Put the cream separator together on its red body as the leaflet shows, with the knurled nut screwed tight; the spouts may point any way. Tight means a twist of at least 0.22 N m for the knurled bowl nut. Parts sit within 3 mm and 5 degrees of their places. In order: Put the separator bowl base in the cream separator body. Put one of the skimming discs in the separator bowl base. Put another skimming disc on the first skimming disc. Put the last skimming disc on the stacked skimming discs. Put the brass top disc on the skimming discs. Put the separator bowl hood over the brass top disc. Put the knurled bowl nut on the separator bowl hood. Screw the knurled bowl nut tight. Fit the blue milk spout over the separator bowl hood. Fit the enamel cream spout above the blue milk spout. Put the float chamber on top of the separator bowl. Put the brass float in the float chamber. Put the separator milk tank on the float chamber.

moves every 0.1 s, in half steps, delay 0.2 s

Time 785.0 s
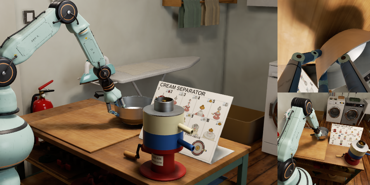C515 R474655732530592525572461557000t500486646i505501645m496501646e416526688

R500386502
R500390498
R499388492
R497394479502502498500
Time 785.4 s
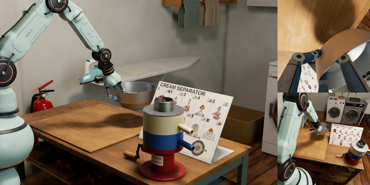C515 R474633732531592524572461557000t500486646i505501645m496501646e408515682

R491412450502506498500
R486436421500508498500
R482452404500510498500
R483462398500512498500
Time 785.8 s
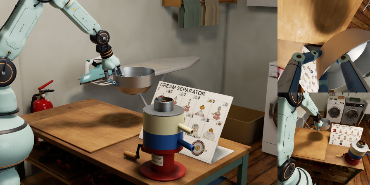C515 R473613724531592524574461555000t500486646i505501645m496501646e398503672

R487466397500512498500
R492468394500512498500
R500468395500512498500
R508466394500512498500
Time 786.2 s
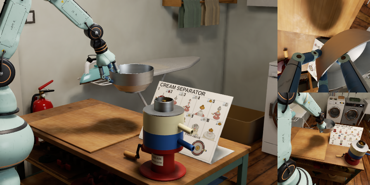C515 R469605702533592521578461548000t500486646i505501645m496501646e387495660

R516466397500512498500
R522466396500512498500
R530468397500512498500
R535468400500512498500
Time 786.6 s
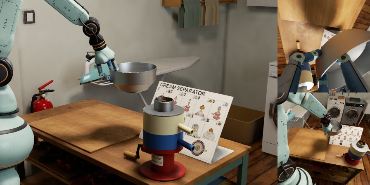C515 R471598680534592518582461541000t500486646i505501645m496501646e380492652

R541468401498512498500
R543468401498512498500
R543468401501512496500
R543468403501512496500
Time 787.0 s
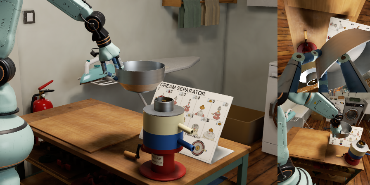C515 R478591658535592515586462534000t500486646i505501645m496501646e380491648

R541468403499512496500
R541470401499512496500
R543472401500512498500
R543476403500512498500
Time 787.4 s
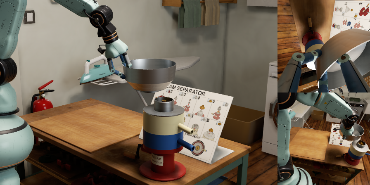C515 R488585636537592512588461527000t500486646i505501645m496501646e385493644

R540484409499512496500
R532494420499510496500
R522504447501506496500
R513508470501504496500
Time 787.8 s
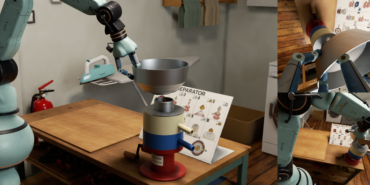C515 R496581616537593509591462519000t500486646i505501645m495500646e394496637

R504506488
R500500498
hold
R500496500499500494500
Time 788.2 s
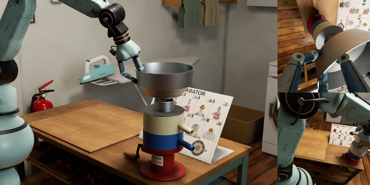C515 R499583609537593508591462517000t500486646i505501645m496501646e399498634

hold
hold
hold
hold
